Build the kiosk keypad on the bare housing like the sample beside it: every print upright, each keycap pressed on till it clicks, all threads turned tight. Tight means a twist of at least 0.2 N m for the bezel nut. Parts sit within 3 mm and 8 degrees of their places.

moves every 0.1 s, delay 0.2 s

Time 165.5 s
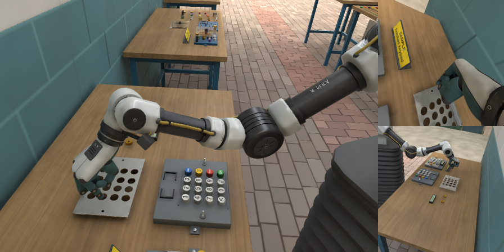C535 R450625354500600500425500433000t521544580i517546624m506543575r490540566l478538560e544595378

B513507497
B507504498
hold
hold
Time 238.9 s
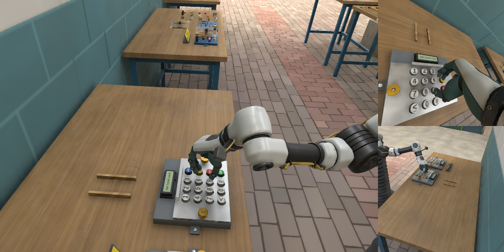C535 R516633390500600500418500557032t515523624i523570626m506570625r490541566l478539560e613607388

R504509535500497500500
R503511522
R503510511
R502505503
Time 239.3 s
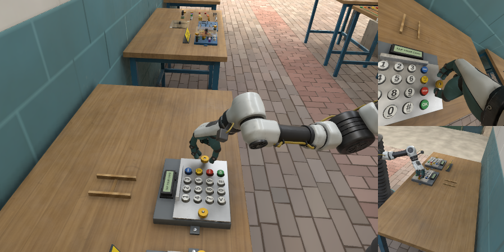C535 R517637406500600500415501552032t515523624i523570626m506570625r490541566l478539560e616608402

hold
hold
hold
R501498500
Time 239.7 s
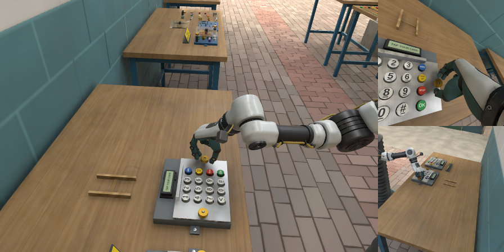C535 R517639407500600500415500553032t515523624i523570626m506570625r490541566l478539560e617608403

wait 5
R501498499
R500498499
hold
R501498499
hold
R500498499
R491500498
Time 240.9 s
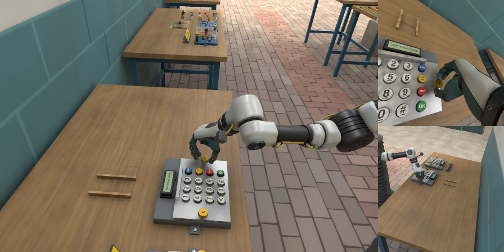C535 R517639407500600500415500553032t515523624i523570626m506570625r490541566l478539560e616608403

R482502497
R480501501
R483499507t501505500
R492498514t500507500
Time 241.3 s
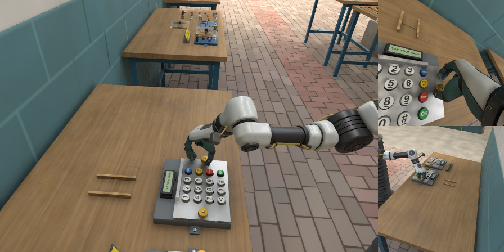C535 R511640406501600500415501553037t515518625i523570626m506570625r490541566l478539560e611605398

R500497519t498508500
R510497518t497506499
R517498513501499500500t494502499
R520499503
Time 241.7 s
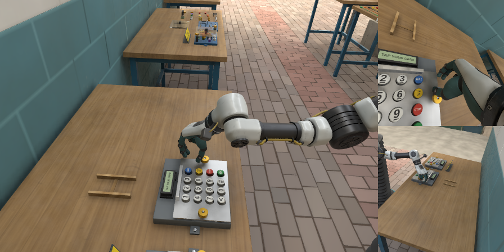C535 R509640411500600500415500553026t519529624i523570626m506570625r490541566l478539560e610603402

R518500493t495494501
R511499485t498493501
R503499481t501492501
R493498482t503495501
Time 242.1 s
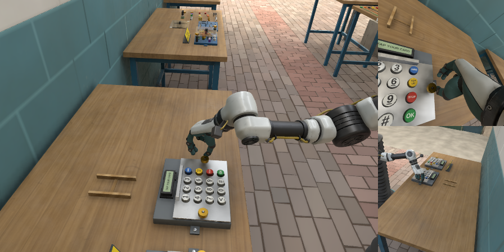C535 R515640411500600500415500552028t510527624i523570626m506570625r490541566l478539560e616607405

R486498486t507497501
R483497496t509502501
R484497506t508507500
R490497514t504509499
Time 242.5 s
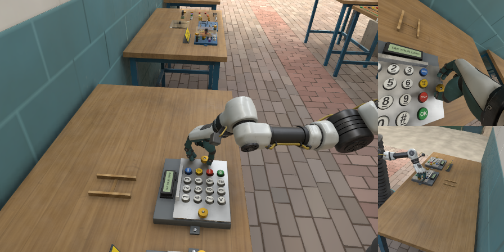C535 R511640406501600500415500552040t514515625i523570626m506570625r490541566l478539560e612605399

R499498519t501510499
R509498518t498506499
R517498513t494503499
R520498503t492498500
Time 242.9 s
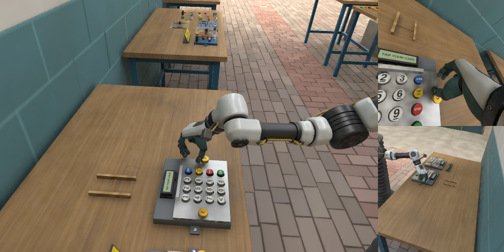C535 R509640411500600500415500552026t522529624i523570626m506570625r490541566l478539560e610603402

R519499494t493493501
R511500485t495490502
R503500480t499488502
R493499481t502489502
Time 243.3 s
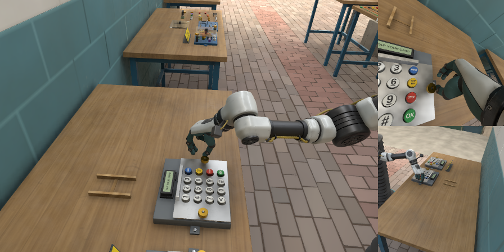C535 R515640411500600500415500552025t511530623i523570626m506570625r490541566l478539560e616606405

R486498486t507494502
R483498496t509500501
R484498506t508505500
R491498514t504507499
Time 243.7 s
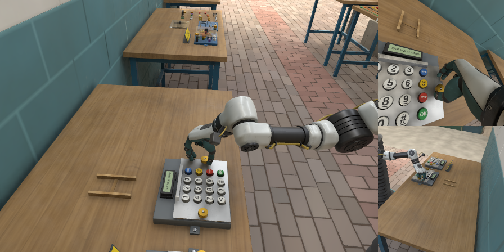C535 R511640406500600500414500552040t514515625i523570626m506570625r490541566l478539560e612605399

R500497518t500508499
R510497516t498506499
R517498512t493504500
R520499503t491499500
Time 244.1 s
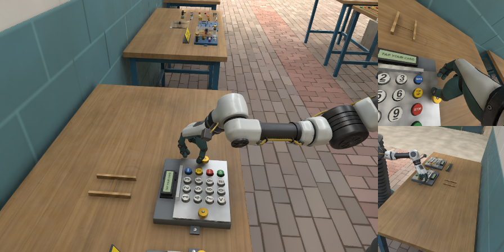C535 R509640411500600500415500552029t523527624i523570626m506570625r490541566l478539560e610603402

R519500494t492494501
R512500485t495491501
R503500480t499490502
R493499481t502493501
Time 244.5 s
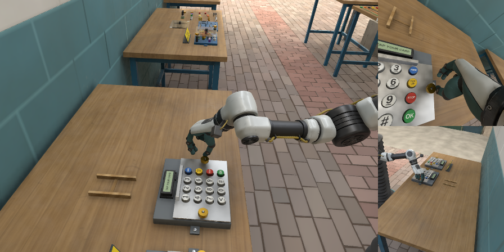C535 R515640412500600500415500552028t511528623i523570626m506570625r490541566l478539560e615606405

R486498485t506496501
R483498494t508502501
R484498505t509507500
R491498514t505510500
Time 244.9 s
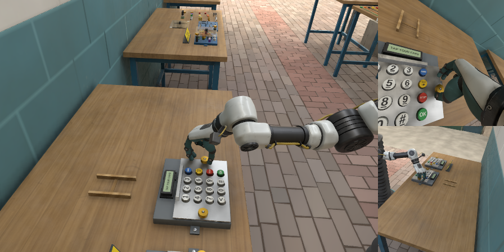C535 R511640406500600500415500552042t512514625i523570626m506570625r490541566l478539560e612605399

R500498518t502511499
R510498517t498510499
R517498513t494506499
R520498503t492500500
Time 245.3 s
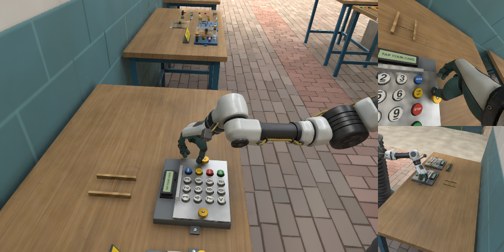C535 R509640411500600500415500552028t522528624i523570626m506570625r490541566l478539560e610603402

R518499493t493495500
R510499484t496493501
R503499481t499491501
R500499485t502491502
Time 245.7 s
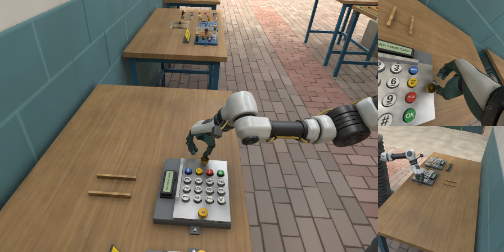C535 R515640411500600501415500552025t511530623i523570626m506570625r490541566l478539560e615606405

Rt507494501
Rt509498501
Rt508501500
R500497499t506504500
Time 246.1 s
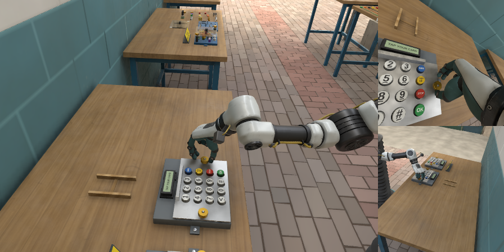C535 R515640408500600500415500552037t512519625i523570626m506570625r490541566l478539560e615607403

Rt503505500
Rt502506500
Rt501507499
hold
Rt500508499
Rt500508499
Rt499509499
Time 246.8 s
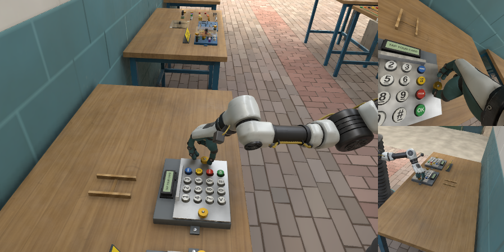C535 R515640407500600500415500552035t516520625i523570626m506570625r490541566l478539560e615607402

hold
R499498499t499507499i500499500
R494499496t499507499m500499500
R487499494t499508499
R484499499
R485498507t501511498
R492498515t499511498
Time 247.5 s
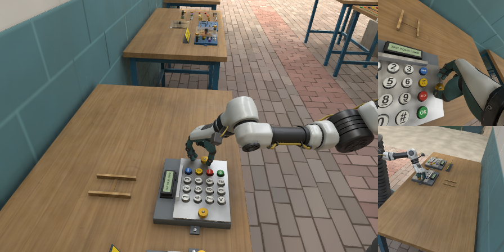C535 R512640405500600500415500552035t515520625i523569626m506570625r490541566l478539560e612605399

R500498519
R510498516t497503499i500501500
R516498510t498498500
R518497501t500494501
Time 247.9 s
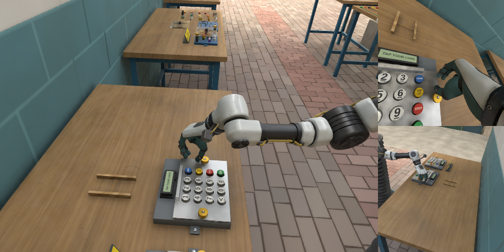C535 R509641411500600500415500552023t516531623i523569625m506569625r490541566l478539560e611603402

R515498492t500493501
R509499485t501493502
R502499481t502493502
R493499481t504494502
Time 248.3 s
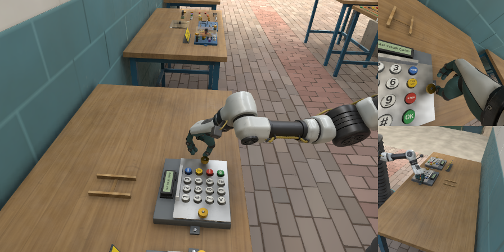C535 R515640412500600500415500552025t513529623i523570625m506569625r490541566l478539560e616607405

R486498485t507497501
R482498495t509502500
R483498506t507507499
R491498514t503507499
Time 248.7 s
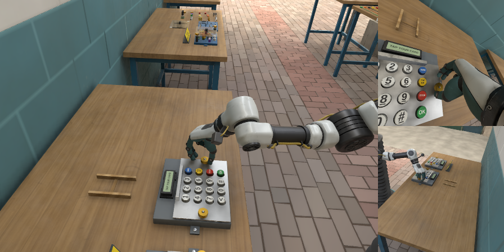C535 R512640406500600500414500552038t514516626i523570625m506569625r490541566l478539560e612605399

R500498518t500507499
R510498516t496506499i500497500m500498500
R517498511t493500500i501500500m501500500
R520499502t491496501m500501500
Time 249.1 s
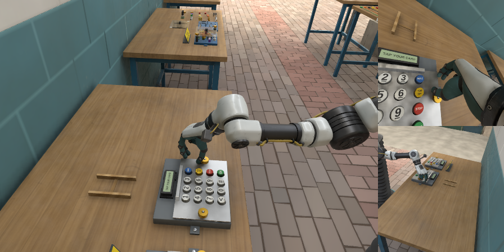C535 R508640411500600500415500552028t523527624i523570625m506569625r490541566l478539560e611603402

R518500492t493492501i500501500m500501500
R515500482t496491501
R510499476t499492501
R506499482
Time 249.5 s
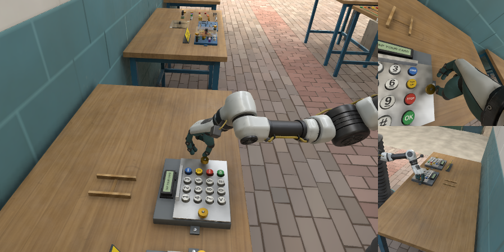C535 R515640412500600500415500552028t512526624i524569626m506570625r490541566l478539560e616607405

R502498493500497500500t503500500
R501498500500480500500t503503500
R501498501500462500500
R502498501500452500500
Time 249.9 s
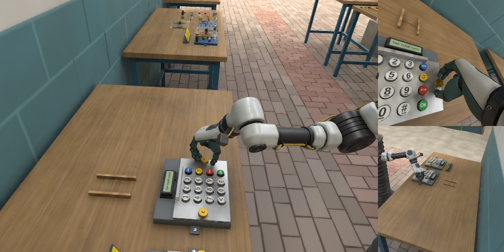C535 R517640406500600500412500548033t513522624i524569625m506570625r490541566l478539560e618608405

R502498500499450500500
R502498499499452500500
R501498498499455500500
R501498499499456501500
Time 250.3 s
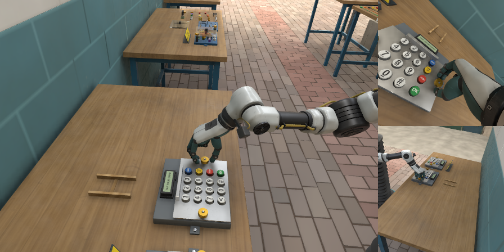C535 R517640407501600500401501484031t515524625i524569625m506570625r490541566l478539560e619602421

R501498499499457501500
R501498500500459500500
R501498499500464500500
R501498499500468500500
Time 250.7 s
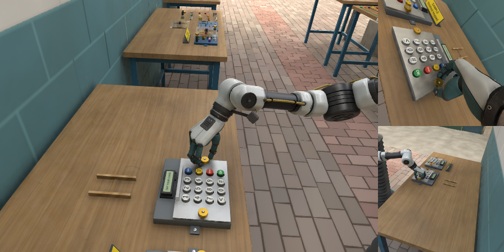C535 R517640406500600500430500429031t515524625i524569625m506570625r490541566l478539560e610594422

R501498499500472500500
R503498498500482500500
hold
hold
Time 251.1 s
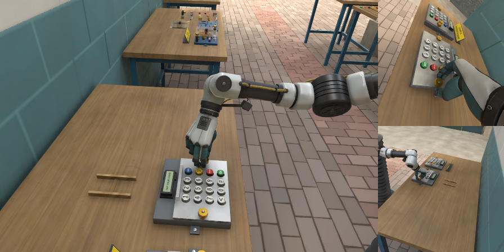C535 R517640406500600499466500406030t515524625i524569625m506570625r490541566l478539560e599585413

hold
hold
hold
Rt500505500i500495500m500495500
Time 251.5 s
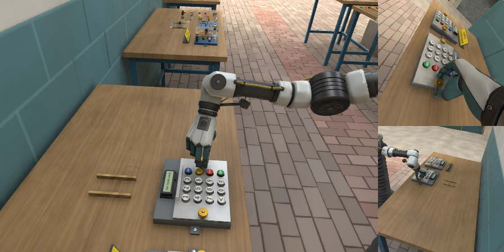C535 R517640406500600500468500405030t515524625i524569625m506569625r490541566l478539560e599585413

hold
Rt500505500i500494500m500495500
Rt500501500i500494500m500495500
R502498499500501500500i500494500m500495500
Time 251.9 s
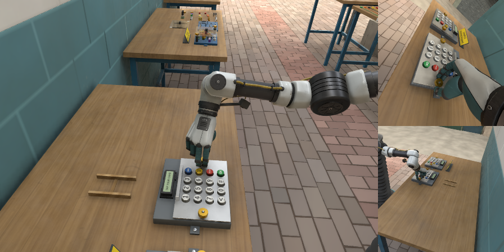C535 R517640406500600500468500405022t515528625i524564626m506565625r490541566l478539560e599585413

R502498499500504500500i500499500m500495500
R502498500500515500500t501507498i499498499m500499499
R502498501501526501500t501513497i499496498m500498498r500500497l500500498
R503498500500531501500t502516496i499493498m499495497l501500497
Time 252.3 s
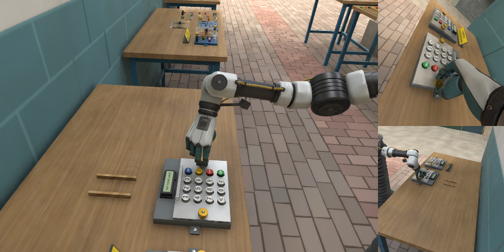C535 R517640406501600500460500409019t515527625i524562626m507562626r490541566l478539560e602587416

R502498499500532501500t502513497i499493498r500500497
R501498498500533500500t503507498i499494498m500495498r500500497l501501497
R501498498500533500500r500500497
R501498498499533500500r500500497l500500498
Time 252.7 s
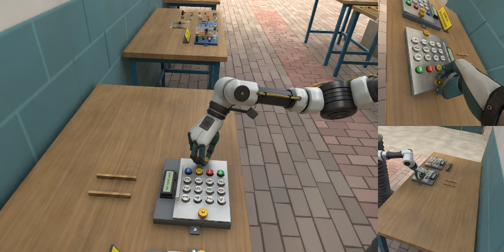C535 R517640406500600500424500436017t514531624i524562626m506562625r490540562l479539556e614596423

R501498499499530500500t503509498r500500497l500500498
R501497499500519500500t503511497m500495498l500500498
Ri498494498r500501497l500501498
Rt504511497l500501498
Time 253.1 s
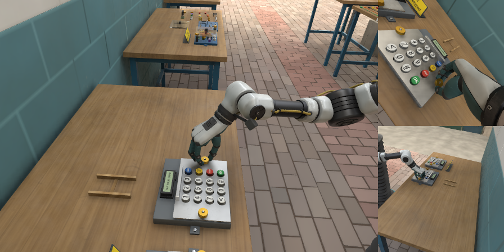C535 R517640406500600500405500470017t514530624i524561625m506562625r490540559l479540553e619602422

Rm500494498
R501498499500501501500t504516496i498492498m499493497r500501499l500501499
Rt505526490i498487495m499488494
R501498499500503500500t506532487i497484494m499485493r499501500
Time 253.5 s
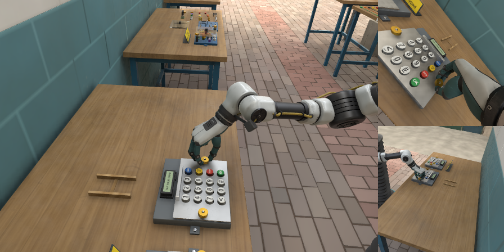C535 R517640406500600500404500472016t514530624i524561625m506561625r490541557l478541551e619602422

R501498499500509500500t506532486i497484493r499501500
R500497499500514500500i497483493m500485493
R500497499500516500500t506532486r500501499
R500497499500517500500
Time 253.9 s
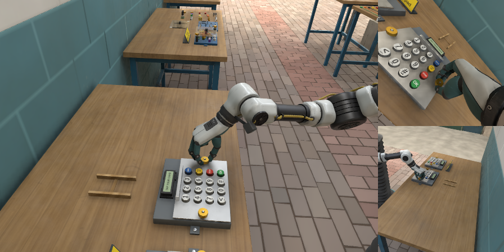C535 R517641406500600500402500482014t513531624i525560625m505561624r490543556l478542551e620604420

R500497499500517500500
R500497499501517500500
R500497499501517500500
R500497499500517500500t509532486
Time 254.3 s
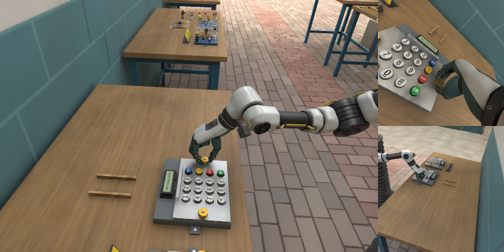C535 R517640406500600500400500506014t513531624i526559625m506561625r490543556l478542551e620606415

R500497499500517501500
R500497499500517501500
R500497499500517500500
R500497499500516500500
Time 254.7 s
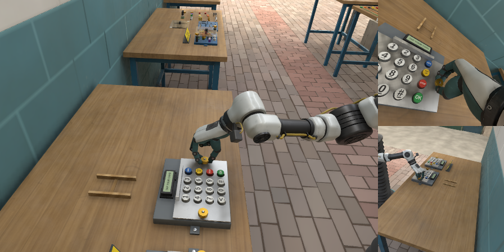C535 R517640406500600500405500530014t513531624i526559625m506561625r490543556l478542551e619608409

R500497499501510500500t510533486i495484494
hold
R500497499500501500500
Rt512533485
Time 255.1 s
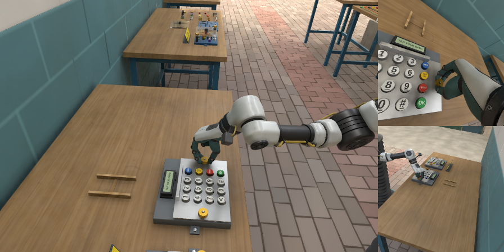C535 R517640406500600500410500544014t512531624i525559625m506561625r490543556l478542551e618608405

R500498500500502500500
R500498500500508500500
R500498499500515500500
R500498499500518500500
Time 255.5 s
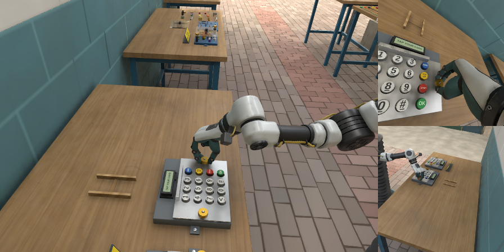C535 R517640406500600500412500548014t513531624i525559625m506561625r490543556l478542551e618608404

R500498499500519500500
R500498499501519500500
R500498500501519500500t512533485i495483492
R500497500500520500500
